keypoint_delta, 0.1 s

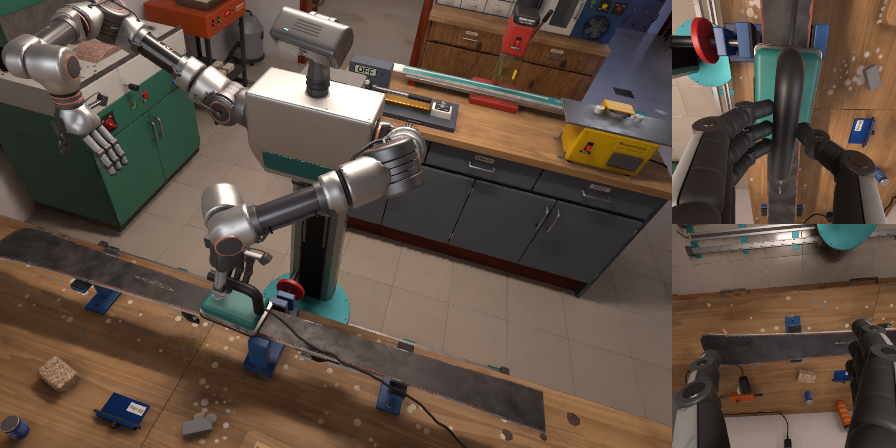R -539 658 828, 0 100 0, 96 0 -29, 126, tips 0 -75 145, 23 74 147, 0 74 147, -23 74 147. L -159 782 572, 0 100 0, -34 0 -94, 20, tips 0 20 144, 23 -18 146, 0 -18 146, -23 -18 146. Base. Camera 1047, 7 71 71, 99 -10 0

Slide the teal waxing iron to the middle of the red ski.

R502499500499500500499501500 L501499500505501513495501486t500479491i500512496m500512496r500512496 B500501500
